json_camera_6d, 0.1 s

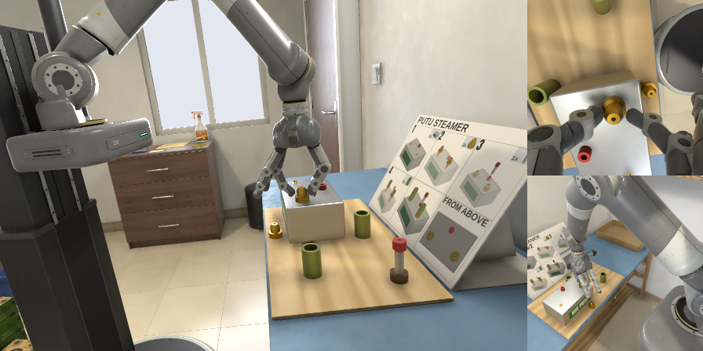R 91 29 760, 10 96 27, -97 4 24, 28, tips 0 -27 176, 30 103 173, 0 24 178, -30 97 176. Base. Camera 1179, -11 -96 -26
{"arm": {"position": [0.091, 0.029, 0.760], "rotation": [-0.221, 0.282, -0.934, -0.970, 0.036, 0.241], "gripper": 0.028, "thumb": [0.000, -0.027, 0.176], "index": [0.030, 0.103, 0.173], "middle": [0.000, 0.024, 0.178], "ring": [-0.030, 0.097, 0.176]}, "base": [0.000, 0.000, 0.000]}

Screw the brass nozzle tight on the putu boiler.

{"arm": {"position": [0.091, 0.029, 0.760], "rotation": [-0.219, 0.282, -0.934, -0.970, 0.037, 0.238], "gripper": 0.033, "thumb": [0.000, -0.029, 0.176], "index": [0.030, 0.120, 0.161], "middle": [0.000, 0.027, 0.178], "ring": [-0.030, 0.114, 0.166]}, "base": [0.000, 0.000, 0.000]}
